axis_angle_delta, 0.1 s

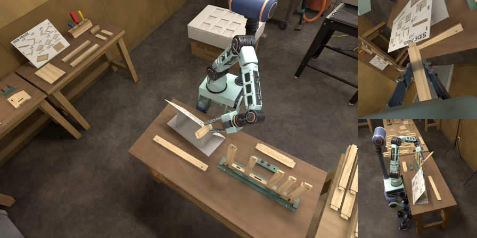R 426 150 369, 14 -72 -68, 49 65 -59, 33. Base. Camera 956 412 1353, -42 -37 -83, -53 84 -11

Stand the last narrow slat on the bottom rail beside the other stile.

position: -2.4 4.7 -0.5; rotation: -0.45 -0.63 0.63 8.7; gripper: 0.0
base: 0.0 0.0 0.0
